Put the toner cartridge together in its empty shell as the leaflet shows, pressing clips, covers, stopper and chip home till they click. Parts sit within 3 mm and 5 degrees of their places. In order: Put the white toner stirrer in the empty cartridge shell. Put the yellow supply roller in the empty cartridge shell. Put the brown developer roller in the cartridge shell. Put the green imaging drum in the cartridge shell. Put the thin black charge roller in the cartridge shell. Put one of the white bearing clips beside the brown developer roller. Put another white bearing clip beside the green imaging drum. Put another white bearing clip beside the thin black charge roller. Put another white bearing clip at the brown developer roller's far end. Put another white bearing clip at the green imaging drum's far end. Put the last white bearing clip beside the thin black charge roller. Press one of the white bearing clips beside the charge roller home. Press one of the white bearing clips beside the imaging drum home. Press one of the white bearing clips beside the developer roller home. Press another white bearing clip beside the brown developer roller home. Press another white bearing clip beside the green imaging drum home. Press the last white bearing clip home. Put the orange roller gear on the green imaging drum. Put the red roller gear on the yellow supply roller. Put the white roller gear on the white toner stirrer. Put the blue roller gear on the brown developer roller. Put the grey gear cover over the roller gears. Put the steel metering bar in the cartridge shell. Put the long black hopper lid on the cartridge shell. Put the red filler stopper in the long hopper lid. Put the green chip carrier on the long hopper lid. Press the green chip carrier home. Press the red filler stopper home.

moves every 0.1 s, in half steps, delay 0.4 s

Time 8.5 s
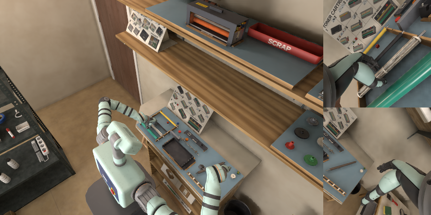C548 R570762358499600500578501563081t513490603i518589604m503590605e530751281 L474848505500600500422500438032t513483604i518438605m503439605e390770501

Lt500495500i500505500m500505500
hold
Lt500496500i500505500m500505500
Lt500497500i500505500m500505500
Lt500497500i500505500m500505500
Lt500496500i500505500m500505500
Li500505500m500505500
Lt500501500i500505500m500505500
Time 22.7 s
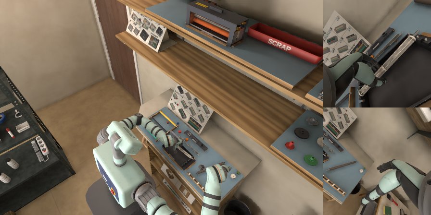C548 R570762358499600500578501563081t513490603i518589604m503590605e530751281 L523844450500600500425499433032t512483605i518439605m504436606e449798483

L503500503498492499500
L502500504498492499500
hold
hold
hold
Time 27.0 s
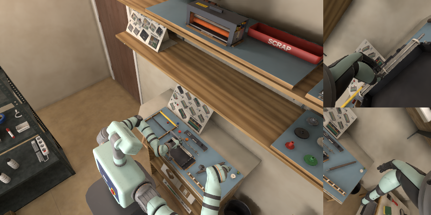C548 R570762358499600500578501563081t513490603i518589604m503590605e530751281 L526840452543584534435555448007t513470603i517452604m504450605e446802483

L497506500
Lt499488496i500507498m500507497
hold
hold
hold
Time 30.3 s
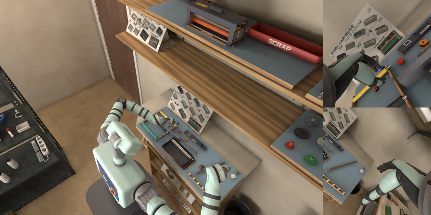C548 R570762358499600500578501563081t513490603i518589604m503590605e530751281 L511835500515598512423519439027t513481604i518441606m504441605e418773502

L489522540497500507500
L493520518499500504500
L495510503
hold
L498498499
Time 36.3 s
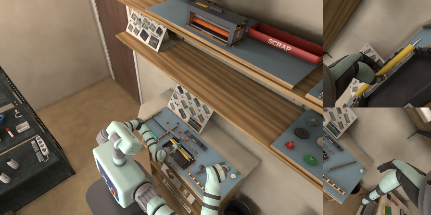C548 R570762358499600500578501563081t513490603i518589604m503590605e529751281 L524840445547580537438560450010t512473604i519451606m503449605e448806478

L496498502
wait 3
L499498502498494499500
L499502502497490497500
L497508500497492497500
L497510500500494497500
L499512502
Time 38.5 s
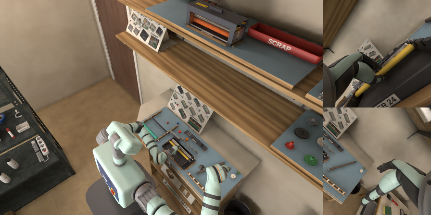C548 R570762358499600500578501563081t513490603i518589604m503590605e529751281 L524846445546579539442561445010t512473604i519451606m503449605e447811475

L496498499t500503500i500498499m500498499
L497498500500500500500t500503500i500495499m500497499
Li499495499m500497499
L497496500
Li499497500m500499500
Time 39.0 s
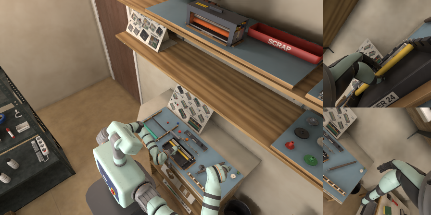C548 R570762358499600500578501563081t513490603i518589604m503590605e530751281 L524847445546580539442560445017t512475604i519447606m503446606e448811475

Li499500500m500501500
Li500501500
Li500502500
hold
Re510514503
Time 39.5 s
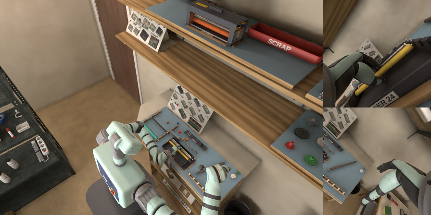C548 R570762358499600500578501563081t513490603i518589604m503590605e529751281 L524847445546580539442560445023t512478604i518442605m503443605e448811475

Re518526507
Re520526511 Lm500500501
Re523532513
R497500503500502500500t500505501i500495501m500494500e518524512 L494488498
R497508507500508500500t500511501i500489501m500489500e508508506 L489476494
R497520516498516499500t500511501i500488501m500488500 L489458494
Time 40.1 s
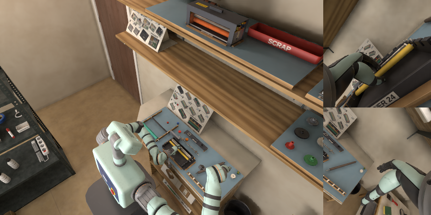C548 R570762358499600500578500563081t513490603i518589604m503590605e531754282 L524847445546580539442560445022t512478604i518444605m503444605e448811475

R500530526498524499500t500512500i500489500m500488500 L491436495
R500540531501532498500t500511500i500489500m500488500e495460506 L489418504499504502500e499476520
R502548532503536500500t500512500i500489500m500488500e511482519 L485404516499508504500e497454536
R504552537503536500500t500513500i500489500m500488500 L479410532500516510500e483430556
R505552538501538498500t500504500i500498500m500499500 L471432549497524516500e460404575
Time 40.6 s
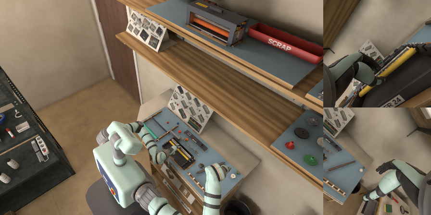C548 R570765360499600500582501558068t513499605i518579606m503580605e535757284 L523842444546580539442560445022t512478604i518444605m503444606e447811476

R504550539500538500500t501517497i500490498m500495499 L463456558496528520500e437390581
R501548540500536500500t500501500i500496500m500496500 L460478563496530520500
R500548538500536497500t500501500i500498500m500497500 L458492561496530520500
R501550537500538497500t501512497i500491498m500494499 L458494561495530522500
R504550537501538498500t500499500i500499500m500499500 L459496560495532522500
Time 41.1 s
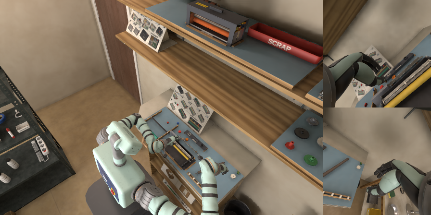C548 R572778369499600500596501528037t513515605i518564606m503564605e540756291 L518821450544584532432555452022t512478604i518444605m503444606e442796488

R505550535501538498500t500509498i500494499m500496499 L461498561495532522500
R504552537500538500500t499493501i500505501m500501500 L463498562495530522500e415434506
R504552537500538500500e520502565 L463496562494530521500e427434498
R504552537501536498500m500502501e514490565 L463498562494532521500e443438495
R504550537501536498500t500497501e511480566 L461498561495532522500
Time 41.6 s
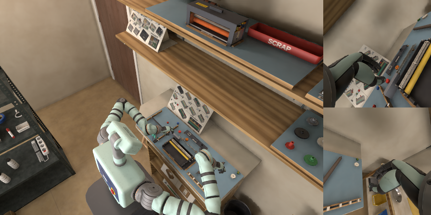C548 R574793379500600500600500492019t513525603i518555604m503559605e550762307 L507818466534592518411538473022t512478604i518444605m503444606e417773502

R501550537500536500500e504444575 L461496561496530520500
R501552537500536500500e493408592 L464496561496528520500
R505550532500536500500 L468498559495526519500
R507546529500538500500e463412619 L470500550496526517500
R507548529501538498500e455436628 L474504538497522513500
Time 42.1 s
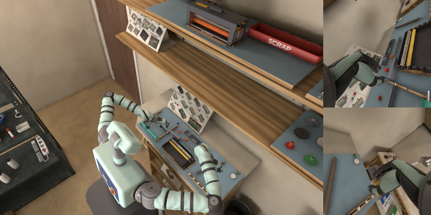C548 R576808390500600500591500458029t512519604i518560605m503560605e555761325 L497819482518598507402518500022t512478604i518444605m503444606e399756501

R509544530501538498500e460480617 L483506525498516509500
R508550532500536500500e466516606 L490506512499510507500
R508552532501536498500e471538597 L496502502
R506550531501536498500e473552581
R503550528500532500500e475562570
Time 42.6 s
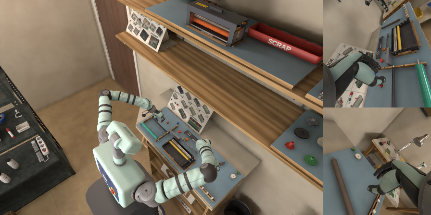C548 R577823400500600500570500429029t512519605i518560605m503560605e548739355 L488819497504600501403503524022t512478604i518444605m503444606e395751500

R502544522501524498500e482562555
R502534514501516498500e489552532
R499522504501510498500e496536515
R498508499e497516507
R500500497
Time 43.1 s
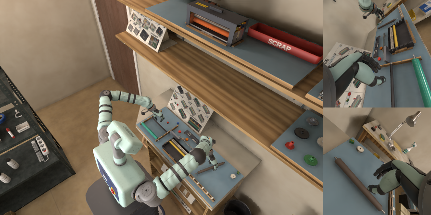C548 R579838409500600500542500409029t512519605i518560605m503560605e540749379 L487820499500600500404500528022t512478604i518444605m503444606e396752500

hold
hold
hold
hold
hold
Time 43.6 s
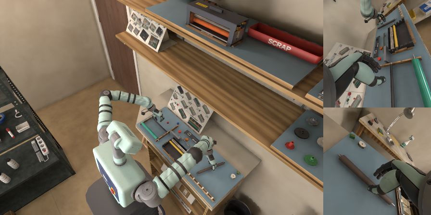C548 R580843412501600500534500406029t512519605i518560605m503560605e538755384 L486820499500600500404500528022t512478604i518444605m503444606e396752500

R498496493 L501496493
R499494492
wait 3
R500506497
R500514497500500503500
R500520497
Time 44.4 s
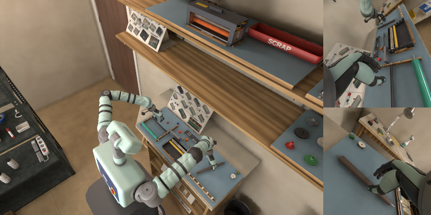C548 R580843411501600500534500406029t512519605i518560605m503560605e538755383 L487820498500600500404500528022t512478604i518444605m503444606e396752500

R500520497
R501518496
R503514497e505526497
hold
hold
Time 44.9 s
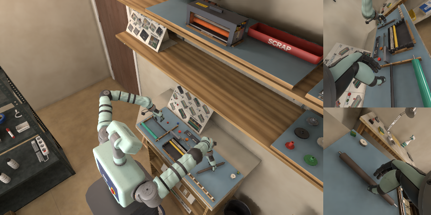C548 R580847411500600500534500406029t512519605i518560605m503560605e538758384 L487820498500600500404500528022t512478604i518444605m503444606e396752500

hold
Rt500503500i500498500m500497500
Rt500506500i500496500m500495500
Ri500496500m500495500
R498498496t500505500i500496500m500495500
Rt500504500i500496500m500495500
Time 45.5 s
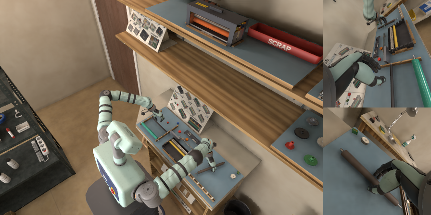C548 R580850411500600500534500406029t512519605i518560605m503560605e539761383 L487820498500600500404500528022t512478604i518444605m503444606e396752500

Rt500504500i500496500m500495500
Rt500504500i500496500m500499500
Rt500499500i500495500
Rt500504499i500498500m500497499
Rt501511497i500495498m500494498
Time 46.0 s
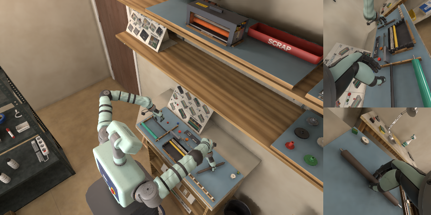C548 R580850411500600500534500406016t513525605i518554605m503553606e539761383 L487820498500600500404500528022t512478604i518444605m503444606e396752500

Rt502518494i499492496m500493497
Ri499491496
R500494497t502518494i499491497m500493497
R500480497t501517494i500490497
R497462497500498500500
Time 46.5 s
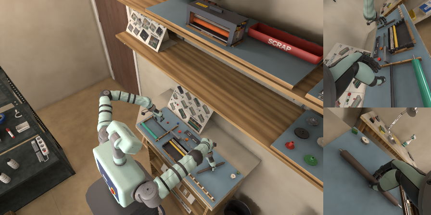C548 R580850411500600500534500406013t513526605i518552605m503552606e539761383 L487820498500600500404500528022t512478604i518444605m503444606e396752500

R487442503500490497500e490450502
R477432507498482493500e481436508
R467446512498474490500e473442514
R461468517496468489500e464454522
R459486519494464488500e458468530 Le504502501
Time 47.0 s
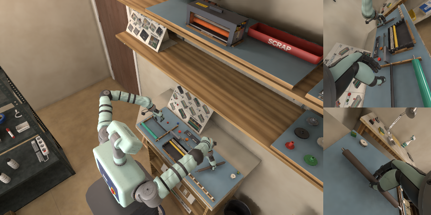C548 R580845411500600500536500407012t513527604i518552605m503552605e539758382 L487820498500600500404500528022t512478604i518444605m503444606e396752500

R465494518496466489500e462478528
R478496511498480496500
R493496502
hold
hold
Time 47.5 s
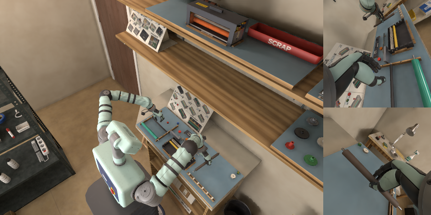C548 R571835416511599498560492421012t513527604i518552605m503552605e531742387 L486820498500600500404500528022t512478604i518444605m503444606e396752500

hold
hold
R497496497500494500500
R495494496499488502500e509500492
R495494493500482503500
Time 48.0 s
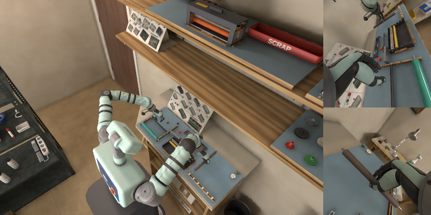C548 R569835417512599498564491424012t513527604i518552605m503552605e528740388 L487820498500600500404500528022t512478604i518444605m503444606e396752500

R493494492499474504500e516488477 L501496496
R492490494499468504500
R489492494501466506500t500516494e519486469
R487494494498464506500e533498460
R488492496499464504500e538502453
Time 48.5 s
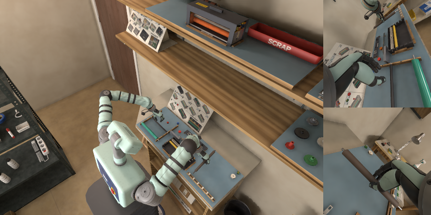C548 R568835417510599499573492432012t513527604i518552605m503552605e529739387 L487820498500600500404500528022t512478604i518444605m503444606e396753500

R488492496499464504500e534502455
R487494494499462504500e534508455
R485494496500464503500e532514457
R484494497499464502500e531514455
R483494499499464502500e525514463
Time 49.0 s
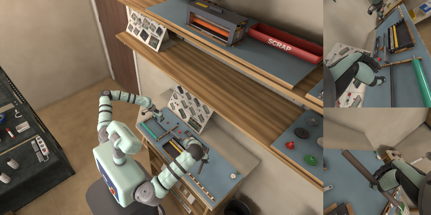C548 R565833417506600500591495460012t513527604i518552605m503552605e536736377 L487820498500600500404500528022t512478604i518444605m503444606e396752500

R480494499500464500500e522512464
R477496500500464500500e523522465
R478496502501464498500
R476496504501464498500
R471498505501464496500
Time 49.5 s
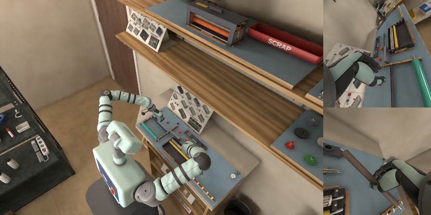C548 R561832417504600500600496494012t513527604i518552605m503552605e544738365 L487820498500600500404500528022t512478604i518444605m503444606e396752500

R465500508503464493500
R460500514506466489500e512530494
R455500520508470483500e511534506
R450500524511472480500e506540518
R444504532513476477500e507556526
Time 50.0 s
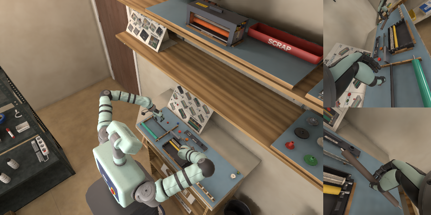C548 R554832418507600502596493528012t513527604i518552605m503552605e547740358 L487820498500600500404500528022t512478604i518444605m503444606e396752500

R443502536516480474500e504570534
R440504536518484471500e500582541
R439506538520486472500e493600541
R439504541521490471500e487610538
R442506540523494472500e477616535
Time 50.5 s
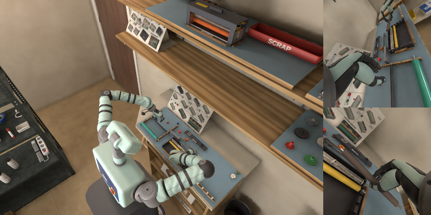C548 R541833426523596515582473551012t512527604i518552605m503552605e549750361 L487820498500600500404500528022t512478604i518444605m503444606e396752500

R445516536521494474500e470622525
R453522529519496477500e467612512
R471528517513498484500e472582503
R488528506506498492500e483550496
R496516499503498497500e494522495
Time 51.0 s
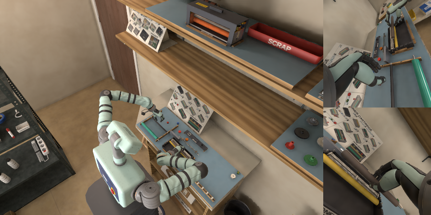C548 R526835438544583534566444551012t512527604i518552605m503552605e547776372 L487820498500600500404500528022t512478604i518444605m503444606e396752500

hold
hold
hold
hold
R501504496500498500500
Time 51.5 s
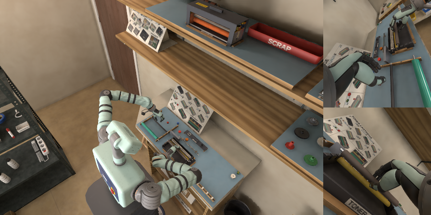C548 R520840442551575541559434547012t512527604i518552605m503552605e541796372 L487820498500600500404500528022t512478604i518444605m503444606e396752500

R501510496e501508496
R500514497e498516493
R500514497e497516495
R498512496e497514495
R498512496e497514495
R500506497e498508496
hold
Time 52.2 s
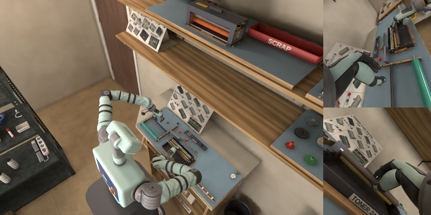C548 R521843442551575541558434548012t512527604i518552605m503552605e540798371 L487820498500600500404500528022t512478604i518444605m503444606e396752500

hold
hold
hold
R500498497t500509498i500495499m501497499
R498500496t500501500i500499500m500499500e498510493
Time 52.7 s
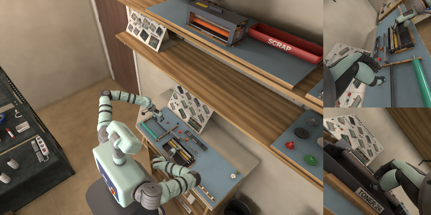C548 R520846442551575541558434548012t512527604i518552605m503552605e540801370 L487820498500600500404500528022t512478604i518444605m503444606e396752500

R497500495t500499500i500501500m500501500e499514489
R497500495t500498500i500502500m500502500e499512492
Rt500498500i500502500m500502500e499506494
Rt500497500i500502500m500503500
Rt500497500i500503500m500503500
Ri500501500
hold
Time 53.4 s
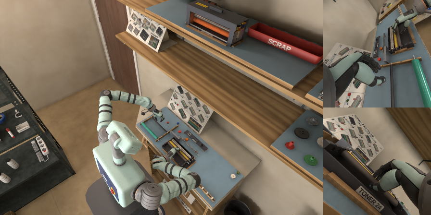C548 R520846442551575541558434548016t512526605i518554605m503554606e539804368 L487820498500600500404500528022t512478604i518444605m503444606e396752500

hold
hold
hold
R495484493e502508491 L495500496500494500500t500502500i500497500m500498499
R490468490i500501500e501518480 L491504495500488500500t500507500i500493500m500493499
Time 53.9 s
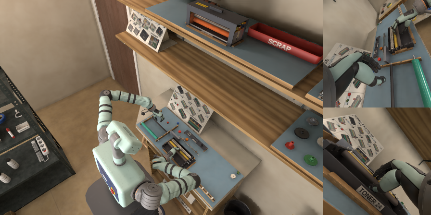C548 R520846442551575541558434548022t512522605i518556605m503557606e539804368 L487820498500600500404500528022t512478604i518444605m503444606e396752500

R490448490e502518476 L485508493500482500500m500493500
R496428489500498500500e509502479 L481512492500474500500
R508412486497494500500e527470483 L476518491500470500500
R521406481493488502500e543438478 L475520490500466500500
R537422470486482504500e558402460 L473520489500464500500
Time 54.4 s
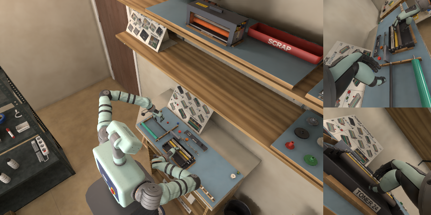C548 R519843441551576541558435548022t512522605i518556605m503557606e539806366 L486821498500600500403500524026t512480604i518441605m503442605e395752500

R548446459482476506500e563376435 L473520489500466500500
R553468453480474509500e552372416 L473520489500466500500
R553486453478472511500e534386404 L473520489500464500500
R554492456477472510500e516402400 L473520491500464500500
R555494454477472510500e502416399 L473520491500464500500
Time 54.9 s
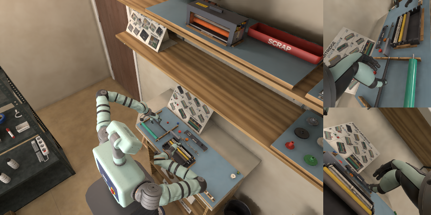C548 R523822437545579541555439557023t512522605i518557605m503557606e548795358 L480827496500600500400500495035t512485604i518437605m503437605e390750499

R555496454478472511500e492426401 L473520491500464500500
R555496454480472509500e484438415 L475520490500464500500
R555496454478472511500e480442430 L476520491500468500500
R554498456477472510500e478442451 L479520494500474500500
R552496457477472510500 L485518496500482500500
